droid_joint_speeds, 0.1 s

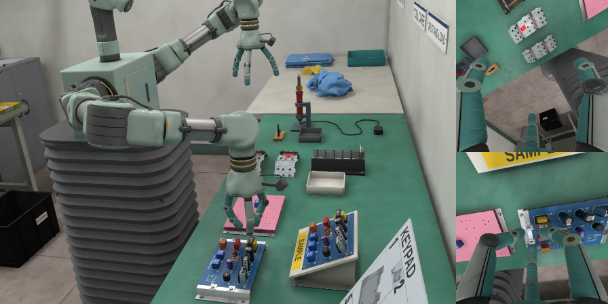R joints 103 52 -115 96 -110 90 -36, 508 -333 73, 0 -1 -100, -62 -78 0, 27, tips 0 -22 147, 19 11 147, -19 11 147. L joints 121 44 -92 109 -107 126 -68, 417 212 311, 0 0 -100, 0 -100 0, 142, tips 0 82 147, 71 -41 147, -71 -41 147. Torso joints 311. Base. Camera 753 -1245 637, -27 89 -37, 96 26 -8

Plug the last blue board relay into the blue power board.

[-0.03, -0.48, 0.04, 0.29, 0.00, -0.13, -0.81, 0.81, 0.000, 0.000, 0.000, 0.000, 0.000, 0.000, 0.000, 0.000, 0.000, 0.00, 0.00, 0.00, 0.00, 0.00, 0.00, 0.00, 0.00, 0.000, 0.000, 0.000, 0.000, 0.000, 0.000, 0.000, 0.000, 0.000, 0.000, 0.000, 0.000, 0.00]
